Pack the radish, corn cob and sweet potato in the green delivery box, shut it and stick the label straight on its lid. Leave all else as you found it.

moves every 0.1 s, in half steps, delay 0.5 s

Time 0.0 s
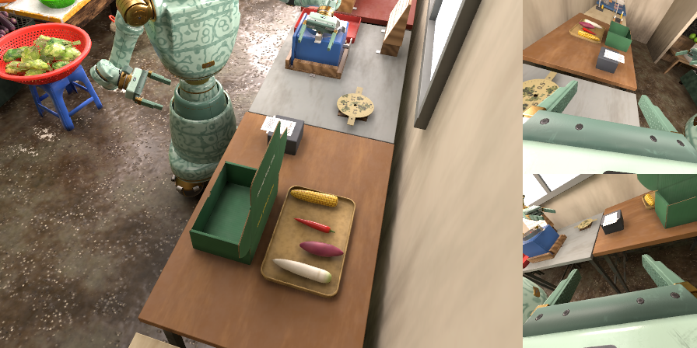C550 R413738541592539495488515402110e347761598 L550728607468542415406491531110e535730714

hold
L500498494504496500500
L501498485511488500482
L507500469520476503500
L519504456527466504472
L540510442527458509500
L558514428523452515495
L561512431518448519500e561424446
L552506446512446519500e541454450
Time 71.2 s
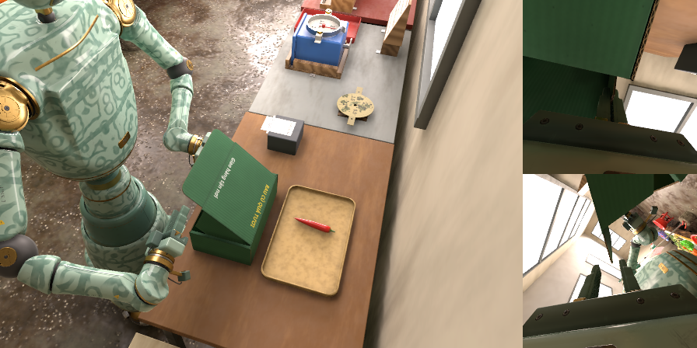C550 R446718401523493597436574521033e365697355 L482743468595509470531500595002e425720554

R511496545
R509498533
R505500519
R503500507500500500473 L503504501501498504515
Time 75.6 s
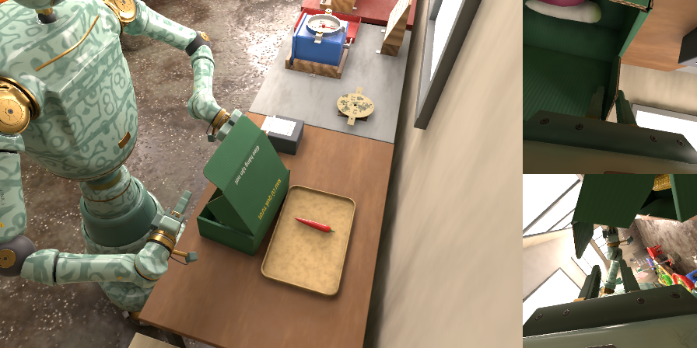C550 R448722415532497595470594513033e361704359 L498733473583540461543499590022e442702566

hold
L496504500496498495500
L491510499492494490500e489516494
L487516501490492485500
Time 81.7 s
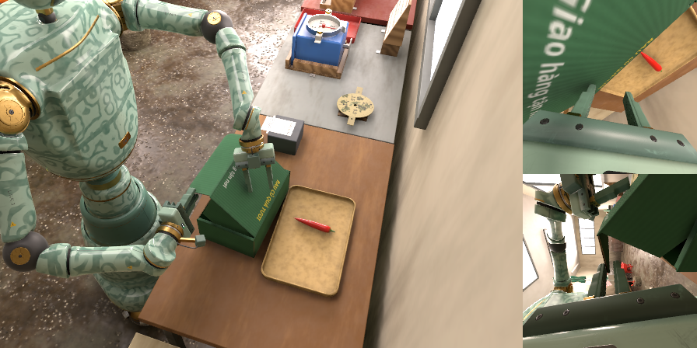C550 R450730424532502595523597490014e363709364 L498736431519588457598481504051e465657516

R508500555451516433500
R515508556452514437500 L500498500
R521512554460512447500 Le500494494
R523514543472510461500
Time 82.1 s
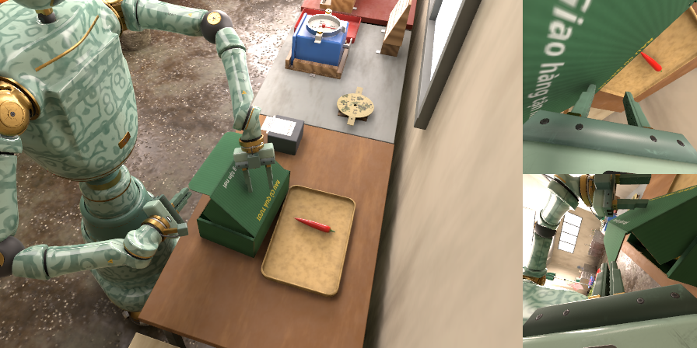C550 R447724422543515589553576462003e353705359 L498736431519588457598481504050e465657516

R519524527482506477500 L498500501
R513542510 L496502501
R511554500 L496504501
R515556494 L496504501
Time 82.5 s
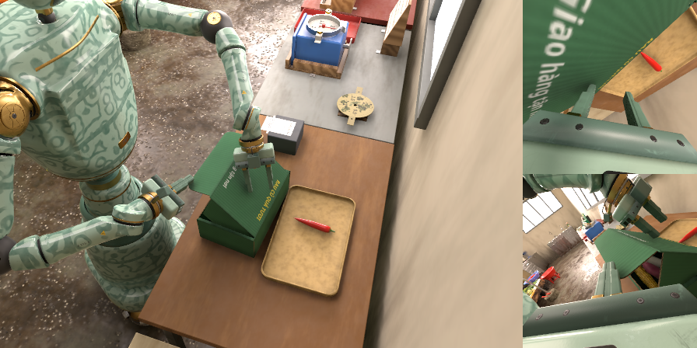C550 R449723434561520576573524436000e349708361 L498736431519588457598481504051e465657516

R522552489 L496502501
R529544487500500500500 L499502503
R532534483 L499502503
R532524483
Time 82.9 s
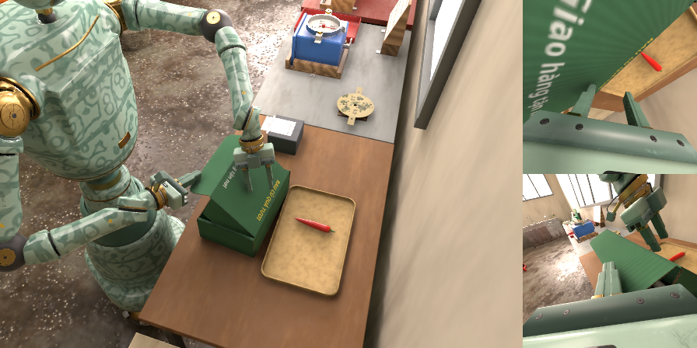C550 R453729440569517571572500430000e351712366 L498736431519588457598481504050e465656516

R525514488 L498502501
R513506495
R504502499500502500500
L498500501
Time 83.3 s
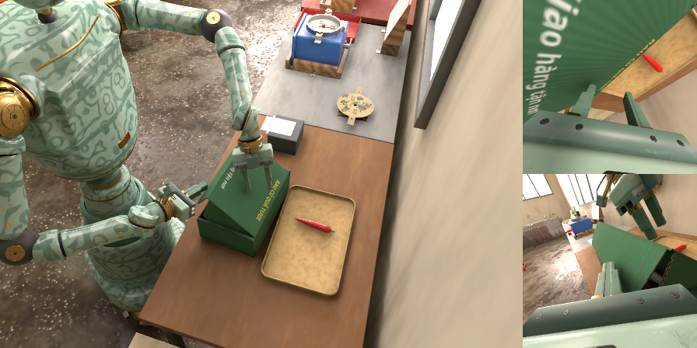C550 R457739438568517571572500431000e353718374 L497737432519588457598481504051e465656516

hold
R502504499500498500500 L500502500
R501510497500494500500 L503508501500496500500
R503514497500494500500 L505512502500494500500
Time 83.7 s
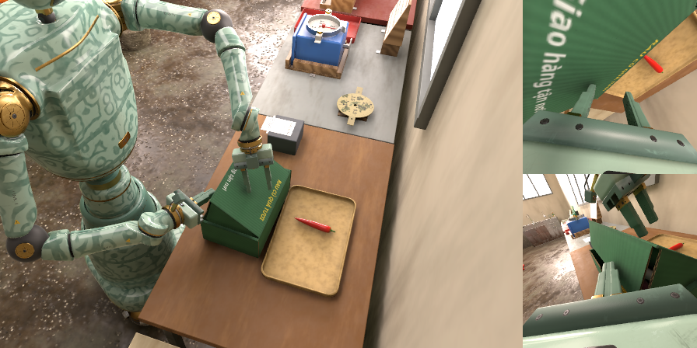C550 R462743436568517571572500431000e356720376 L497737432519588457598481504050e465656516

R504516499 L501514502500496500500
R500516500 L495514504
R499516503498500501500 L493514503
R499516503 L493514503
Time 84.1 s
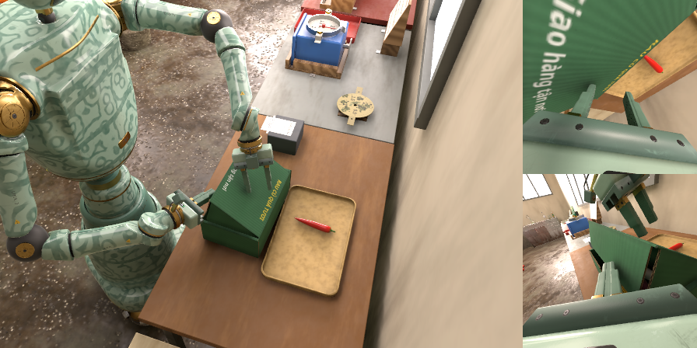C550 R462743436568517571572500431000e356720377 L497737432519588457598481504051e465657516

R497514503500500500500 L491514504
R493510505 L491516504
R490506506 L491516504
R482500503 L491516505
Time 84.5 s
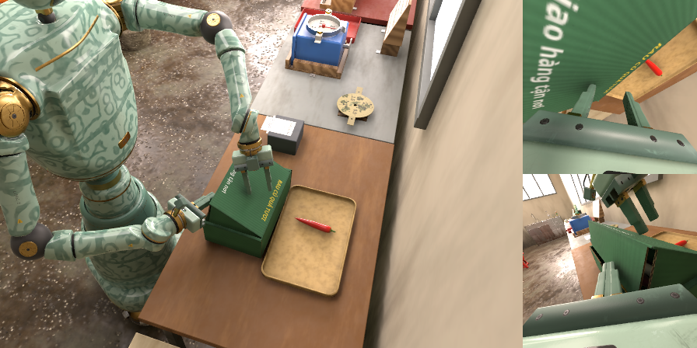C550 R462747435566517573574500433000e357721378 L497739432520588457598481507050e465657516

R470494499 L493516503
R460492490 L493516505
R459492477 L493518503
R469494476 L493520505
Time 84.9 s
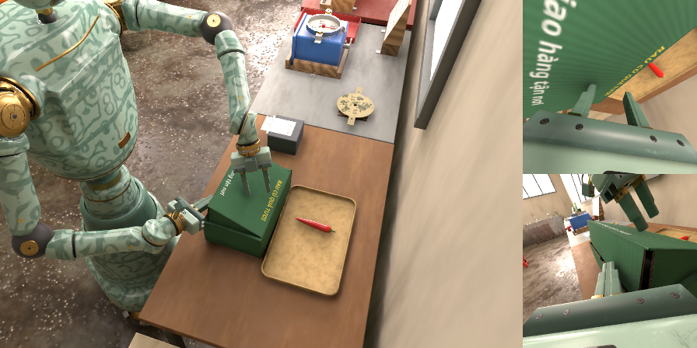C550 R461751436566518573574500433000e356722380 L496741432521588457598481507050e465658516

R484496487 L493520503
L493520505
L493520505
L494518502
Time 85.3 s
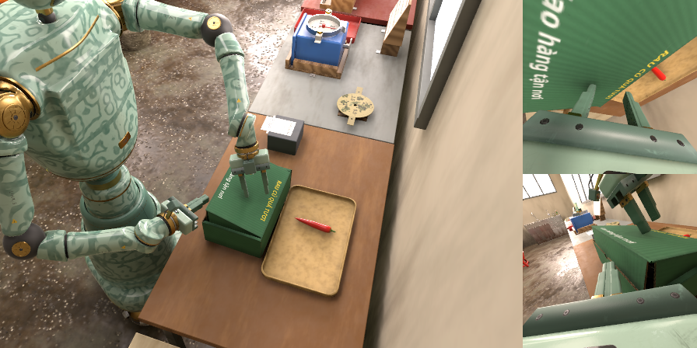C550 R455750435566518573574500433000e351721378 L495744433520588457598481507050e465660516

L496516501
L496514501
L496512501
L496508501
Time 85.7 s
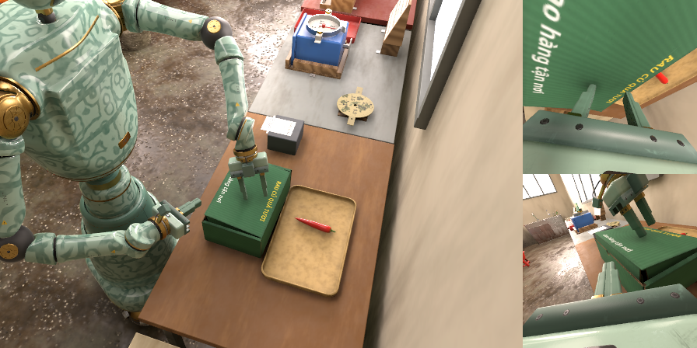C550 R451749432566517573574500433000e347720376 L494748433520588457598481507050e465662516

hold
L496504501
hold
hold
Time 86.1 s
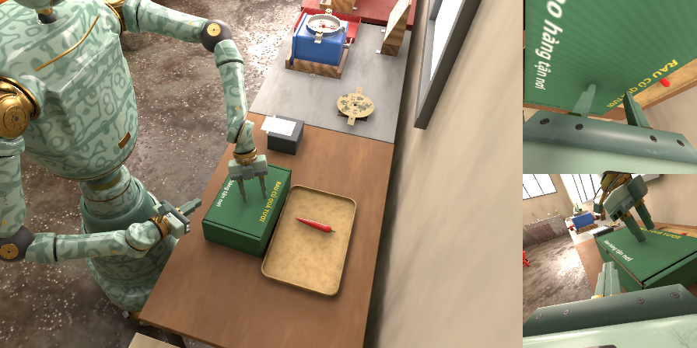C550 R451749432566517573574500433000e347720376 L494751433520588457598481507050e464664515

R484492491 L496492501e500486496
R464484480500500500510 L498478505e503474503
R446476467500500500508 L499466520e508474527
R435472461500500500517 L501464540499502498497e513484555
R434468461499498498500 L505470573499506496500e514486585
R436470463499498498540 L507480602497510493500e510482603
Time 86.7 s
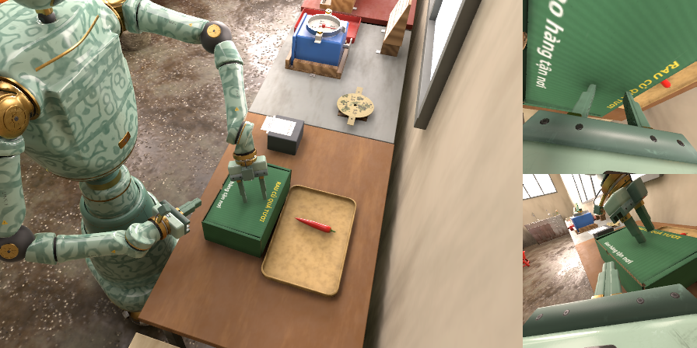C550 R451749432566517573574500433000e347720376 L494752433520588457598481507050e464665515

R450476470502500499540 L509490617496510491500
R464484480502500499500 L506496620498510488496
R481492490 L508502619497510482500
R495496498 L510506619498510477497
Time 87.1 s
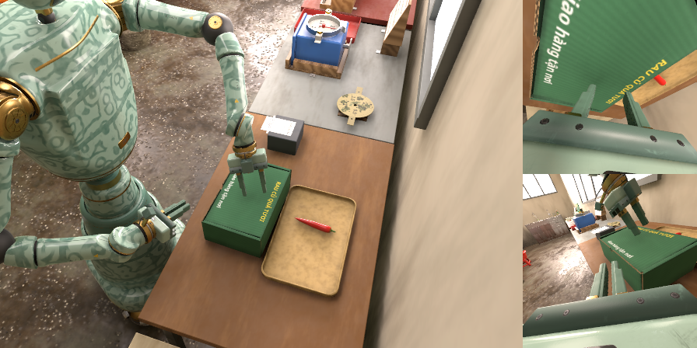C550 R441745425566518573574500433023e336715371 L494746438521588457598480507048e466660521

L510508619499508470500
L510510619501506465500
L506512620504504460500
L502512621509502458497
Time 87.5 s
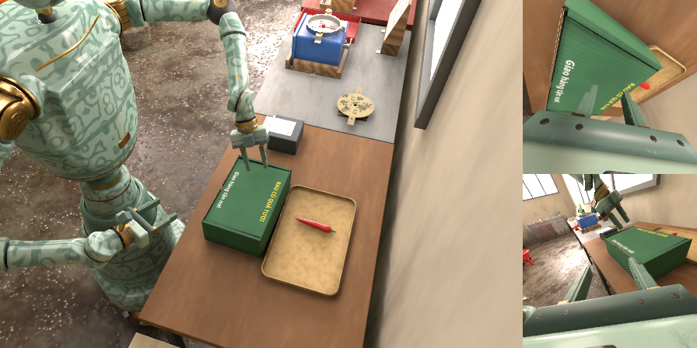C550 R430740419566518573574500433066e326708367 L496743461524585454596473500044e466657545

L498512623518498457500
L493514621522494457500
L494518618525492458500
L499520608524490463500
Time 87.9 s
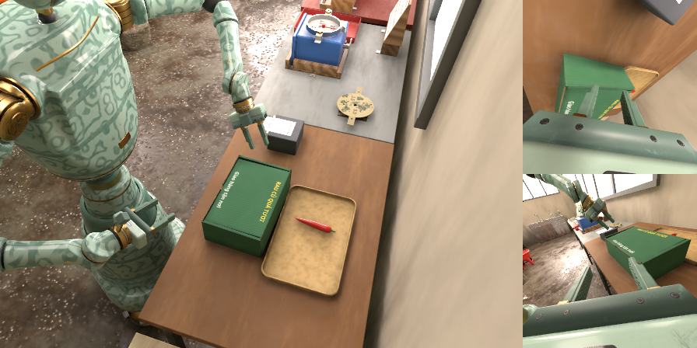C550 R429740418566517573574500433066e325707367 L498745487538578451588454495041e457662571

L512524575519492471500
L522524539512496482500
L516516513
L505506502
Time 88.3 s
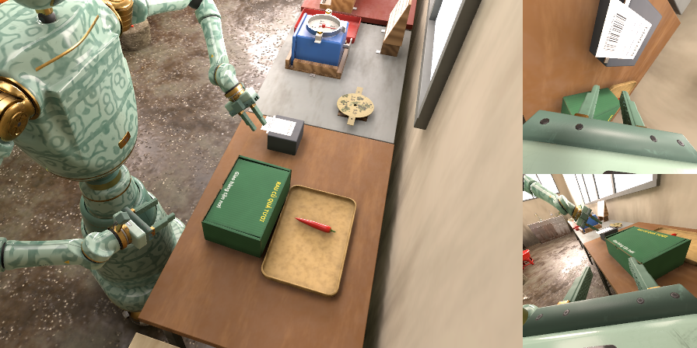C550 R429740418566517573574500433066e325707367 L497748513562568460570430489038e441669590

L500500500502498499500
hold
L500500500500500500500
hold
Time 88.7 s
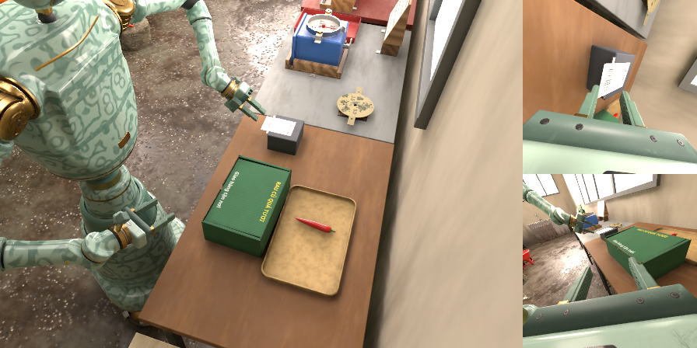C550 R429740418566517573574500433066e325707367 L500753530577558472555418482038e435673594

hold
L509512495e515502488
L522526489500498500500
L529526487
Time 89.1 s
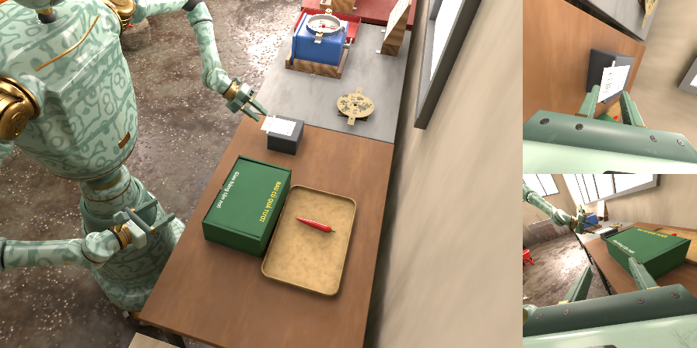C550 R429740418566517573574500433066e325707367 L500753530578557474554418481038e436674593

L527518487500500500496
L519500493500500500500
L507486497
hold
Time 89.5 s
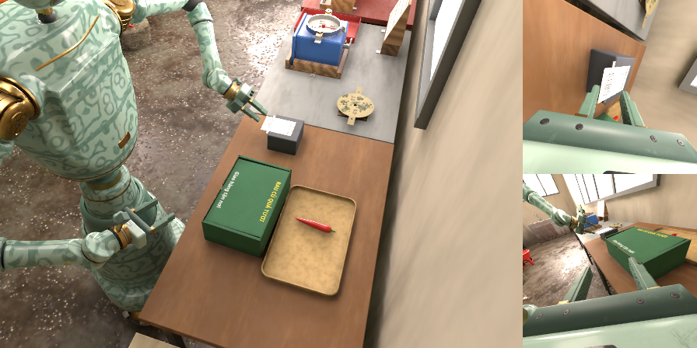C550 R429740418566517573574500433066e325707367 L501755530578557474554418481038e437674592

hold
hold
L498498501500500500467
hold
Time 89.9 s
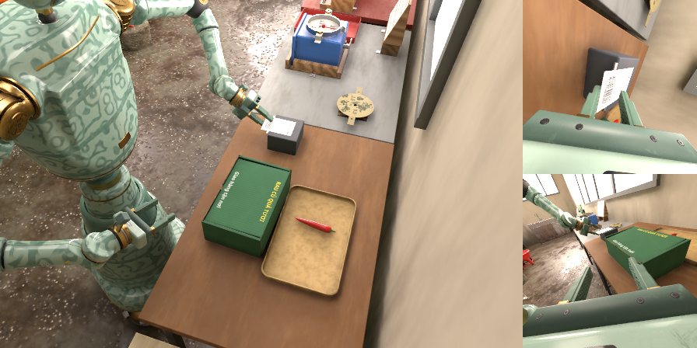C550 R429740418566517573574500433066e325707367 L506758527578558474555418482034e440677588

hold
hold
hold
hold
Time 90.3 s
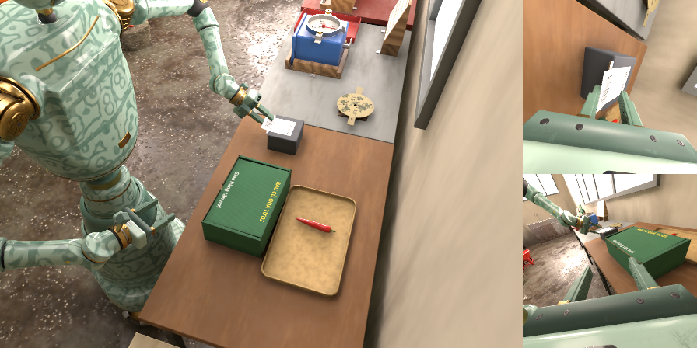C550 R429740418566517573574500433066e325707367 L507757527578557474555418482034e440676588

hold
hold
hold
hold
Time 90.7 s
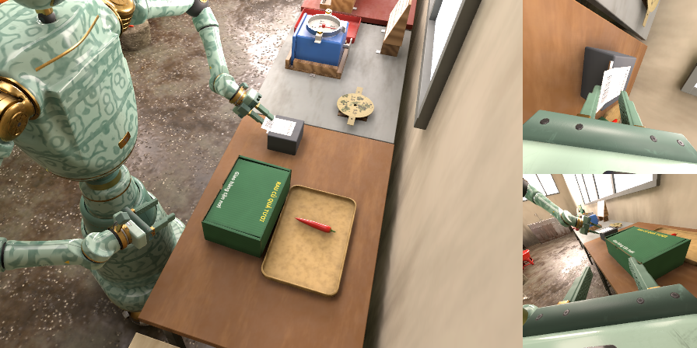C550 R429740418566517573574500433066e325707367 L507757527578557474555418482032e440676588

hold
hold
L503500501
hold
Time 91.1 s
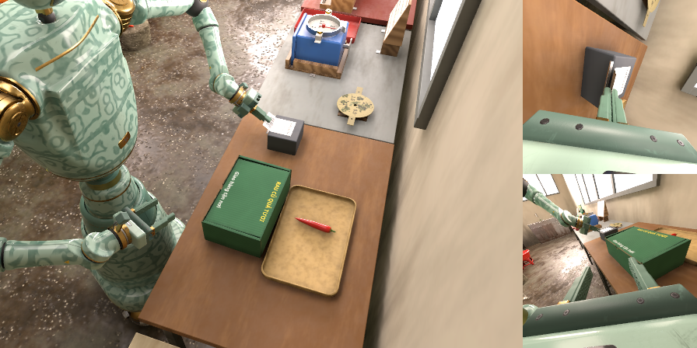C550 R429740418566517573574500433066e325707367 L506757527578558474555418482000e440676588

hold
L506480500
L510456498
L517428493
L514414482
L498422445
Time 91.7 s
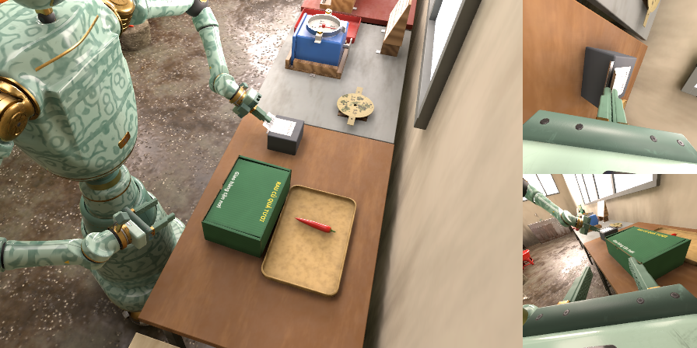C550 R429740418566517573574500433066e325707367 L506757527577558474555418482000e440676588

L482442408501502497500e535494469
L470466385501504497500e552512446
L467482376e556526429
L464490374499502498500e555536416
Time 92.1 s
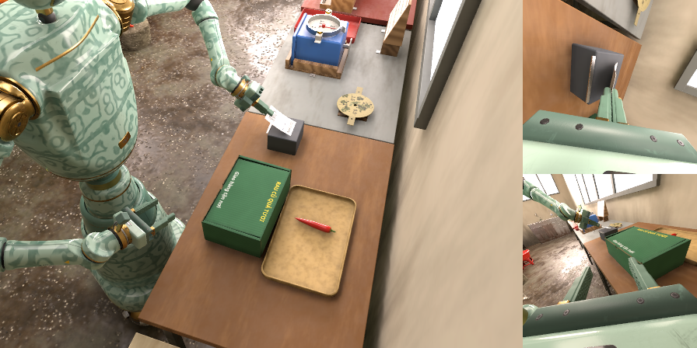C550 R429740418566517573574500433066e325707367 L509746526578557474555418482000e439671591

L462490375499502496500e550538408
L463490377e543538402
L465486376499502498500e537534396
L467486376e531534391
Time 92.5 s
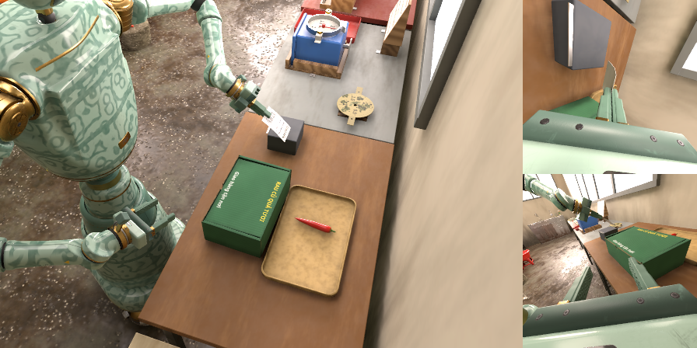C550 R429740418566517573574500433066e325707367 L504735506578557473553418481000e445670585

L467486377500502500500e520532387
L468492379501502502500e512526386
L469496388499502503500e502522390
L473506409499502503500e496518413
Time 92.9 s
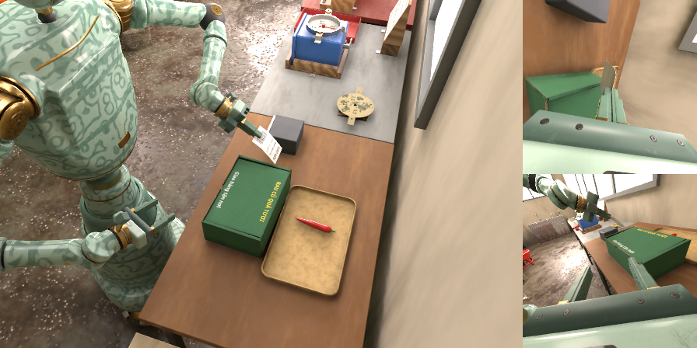C550 R429740418566517573574500433066e325707367 L497733480579555472552417481000e456677566

L482510438501502502500
L490506469
hold
hold
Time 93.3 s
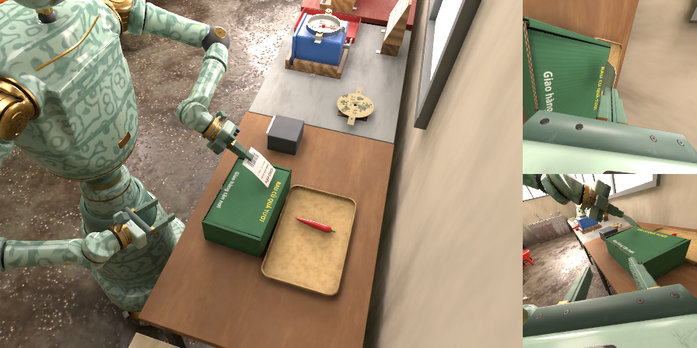C550 R429740418566517573574500433066e325707367 L490731454578556471552417480000e461684542

hold
hold
hold
L503516497
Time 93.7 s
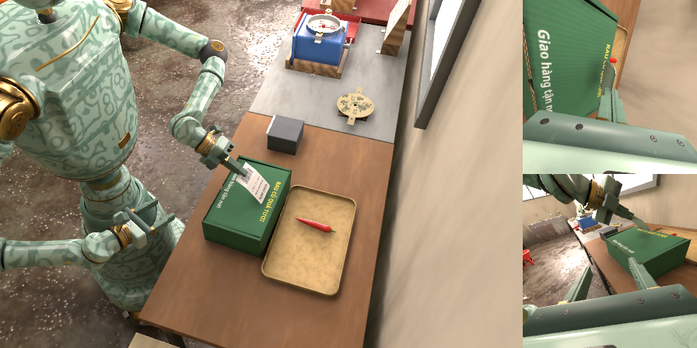C550 R429740418566517573574500433066e325707367 L486732442577557471553418479000e460687527

L502534493
L492538497
L482534505
L479532508
L479532508
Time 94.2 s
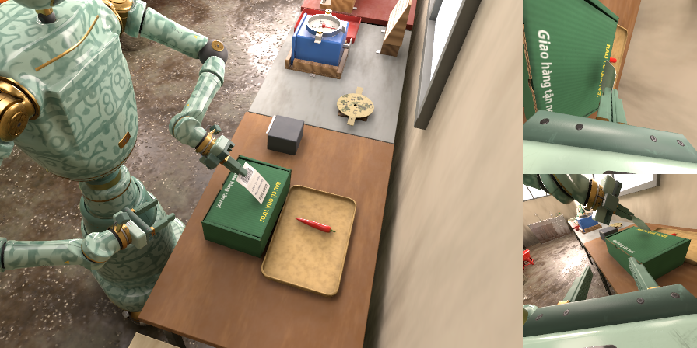C550 R429740418566517573574500433066e325707367 L487732442577557471553418480000e460687528

L485532506
L489532504e494510496
L493530503
L494526502
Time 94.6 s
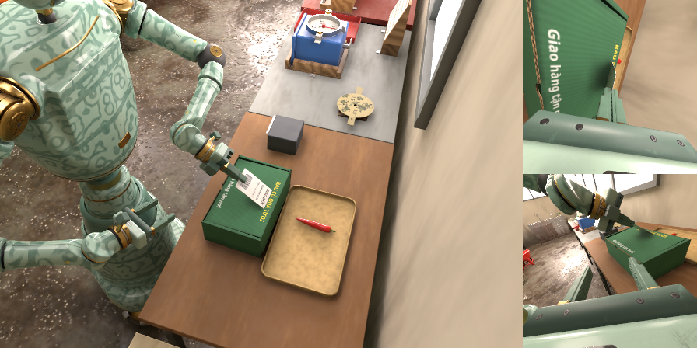C550 R429740418566517573574500433066e325707367 L486740442577557471553418479000e458691526

L496514501
L498504501501498502514
hold
L498500501500500500500
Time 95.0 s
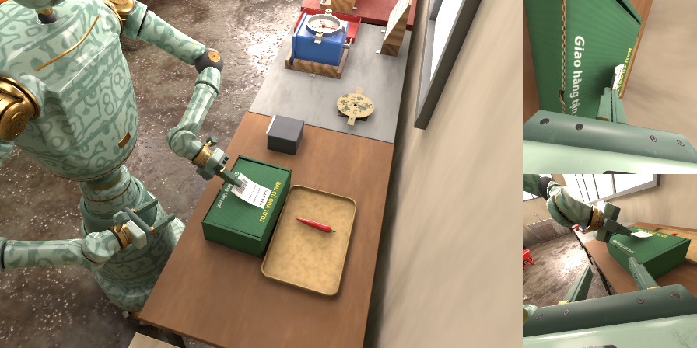C550 R429740418566517573574500433066e325707367 L482747443577557471553418480000e456694526

hold
L497498503
L485486506
L470476512
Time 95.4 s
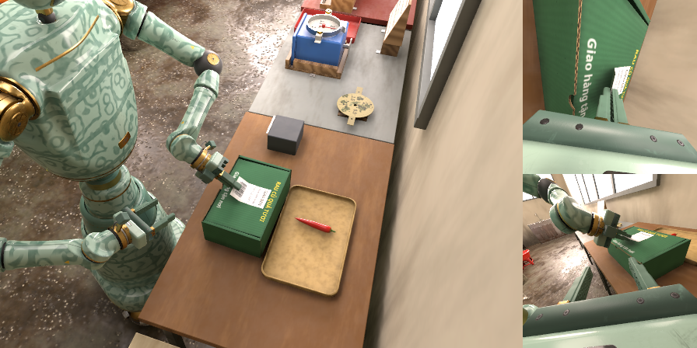C550 R429740418566517573574500433066e325707367 L482750443577557471553418480015e455696526

L465472514
L468476512
L479486508
L493494503
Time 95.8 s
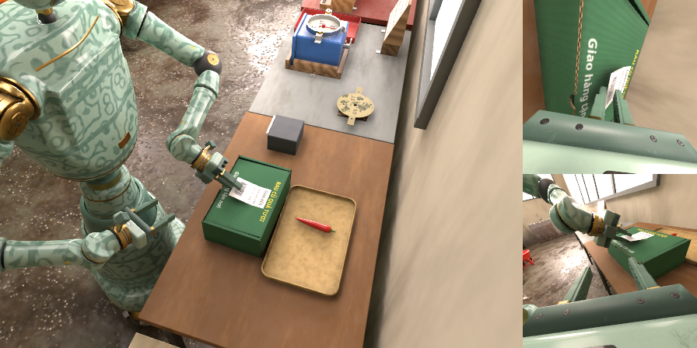C550 R429740418566517573574500433066e325707367 L481750443577557471553418480014e455696526

L500498500
hold
L504498499500500500493
L519492493501500504500e512480493
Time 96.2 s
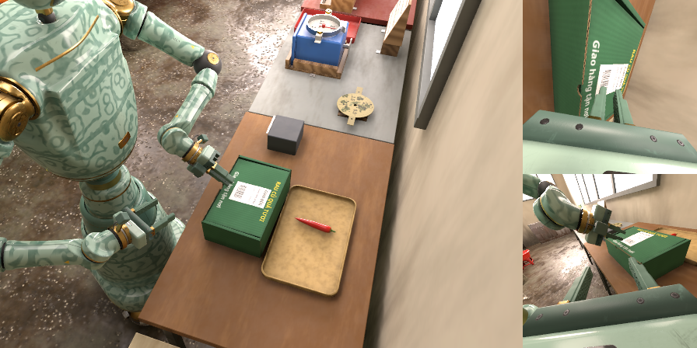C550 R429740418566517573574500433066e325707367 L475745446577557471554418480014e454697529

L538488487503500507495e520466490
L562498482504500511500
L577512479505500513500
L584520478502500512500
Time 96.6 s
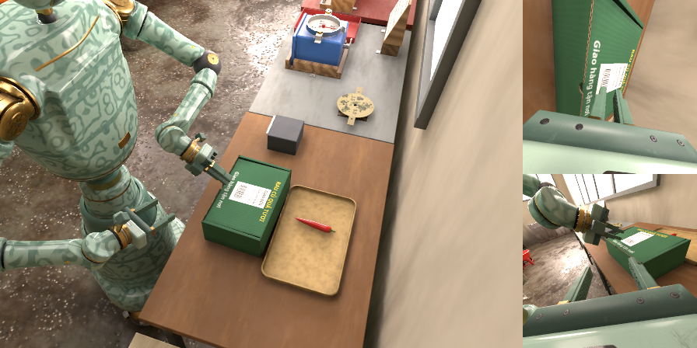C550 R429740418566517573574500433066e325707367 L474745446577557471554418480014e454698529

L581522482502500510500
L564520488503500507500e507482478
L543516490502502506500e503488480
L522524496e497502486
